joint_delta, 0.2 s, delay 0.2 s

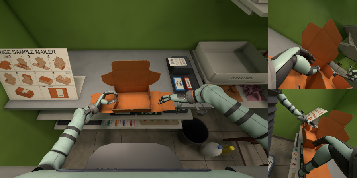R joints 12 53 -30 110 102 -62 -15, 343 -181 963, -14 26 -96, 50 85 16, 81, tips 13 -10 103, 18 89 104, 3 89 105. L joints 1 14 -13 76 141 -54 -20, 409 99 949, 3 -100 -3, -99 -3 -15, 18, tips 17 -26 103, 18 -59 105, 5 -55 104. Torso joints 404. Base. Head 0 54. Camera 67 -2 1525, 57 0 -82, 0 -100 0

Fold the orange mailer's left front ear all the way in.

R255443638496568641145499t500501500i500500501m500500500 L502499501492502496498508t495507501i500500500m499496501 B500500500
